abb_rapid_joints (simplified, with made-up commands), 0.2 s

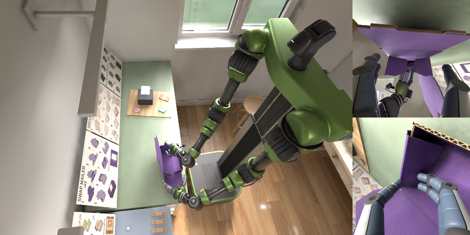R joints -45 9 60 -71 -99 -59, 470 -93 61, 36 -47 -80, -31 75 -58, 30, tips 0 -26 147, 12 21 147, -12 21 147. L joints 16 -6 75 -106 53 -36, 456 127 59, 5 -81 -59, 100 2 6, 126, tips 0 76 145, 12 -72 148, -12 -73 147. Torso joints 776. Base. Camera 591 453 1387, -15 -51 -85, -98 18 6
T_ROB_R: MoveAbsJ [-44.9,9.3,60.3,-71.3,-99.3,-58.6], v10, fine, tool0;
T_ROB_R: g_MoveTo 29.5;
T_ROB_R: Set_thumb [0.0,-25.6,146.5];
T_ROB_R: Set_index [11.5,21.1,146.7];
T_ROB_R: Set_middle [-11.5,21.0,146.6];
T_ROB_L: MoveAbsJ [16.0,-5.9,75.4,-105.6,53.2,-36.1], v10, fine, tool0;
T_ROB_L: g_MoveTo 126.1;
T_ROB_L: Set_thumb [0.0,75.6,144.9];
T_ROB_L: Set_index [11.5,-71.6,148.1];
T_ROB_L: Set_middle [-11.5,-73.4,147.2];
Set_torso [776.0];
Set_base [0.0,0.0,0.0];

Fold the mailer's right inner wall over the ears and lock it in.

T_ROB_R: MoveAbsJ [-44.5,9.4,59.7,-70.9,-98.4,-58.6], v20, fine, tool0;
T_ROB_R: g_MoveTo 14.7;
T_ROB_R: Set_thumb [0.0,-20.0,145.5];
T_ROB_R: Set_index [11.5,22.5,147.1];
T_ROB_R: Set_middle [-11.5,20.8,146.7];
T_ROB_L: MoveAbsJ [16.8,-12.2,82.6,-103.5,51.3,-36.9], v150, fine, tool0;
T_ROB_L: Set_thumb [0.0,75.4,145.0];
T_ROB_L: Set_index [11.5,-73.8,146.5];
T_ROB_L: Set_middle [-11.5,-73.9,146.7];
Set_base [0.1,0.0,0.0];
